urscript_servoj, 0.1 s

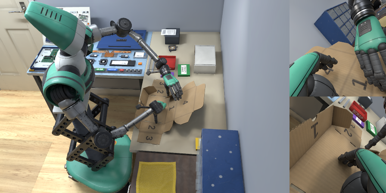R joints 33 25 -40 89 65 -70 -50, 458 -45 816, 0 2 -100, 14 99 2, 96, tips 16 -8 123, 21 106 124, 4 106 126, -12 106 122, -28 104 102. L joints 85 38 -115 78 13 24 65, 556 36 884, 19 -46 -87, -34 80 -50, 96, tips 20 12 123, 21 -106 124, 4 -106 126, -13 -107 122, -28 -104 102. Torso joints 301. Base. Camera 506 -1158 2170, -7 68 -73, 100 1 -9
servoj([0.5689, 0.4436, -0.6974, 1.5539, 1.1417, -1.2300, -0.8717]) # right
rq_move(0) # right
set_thumb([0.016, -0.008, 0.123]) # right
set_index([0.021, 0.106, 0.124]) # right
set_middle([0.004, 0.106, 0.126]) # right
set_ring([-0.012, 0.106, 0.122]) # right
set_little([-0.028, 0.104, 0.102]) # right
servoj([1.4811, 0.6661, -2.0066, 1.3668, 0.2217, 0.4125, 1.1297]) # left
rq_move(0) # left
set_thumb([0.020, 0.012, 0.123]) # left
set_index([0.021, -0.106, 0.124]) # left
set_middle([0.004, -0.106, 0.126]) # left
set_ring([-0.013, -0.107, 0.122]) # left
set_little([-0.028, -0.104, 0.102]) # left
set_torso([0.301])
set_base([0.000, 0.000, 0.0000])

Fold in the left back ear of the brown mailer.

servoj([0.5780, 0.4356, -0.7129, 1.5340, 1.1226, -1.2404, -0.8613]) # right
rq_move(1) # right
set_middle([0.003, 0.104, 0.127]) # right
servoj([1.4774, 0.5627, -2.0380, 1.2990, 0.2195, 0.3605, 1.1710]) # left
rq_move(1) # left
set_thumb([0.020, 0.011, 0.123]) # left
set_middle([0.004, -0.105, 0.126]) # left
set_base([0.000, 0.000, -0.0003])
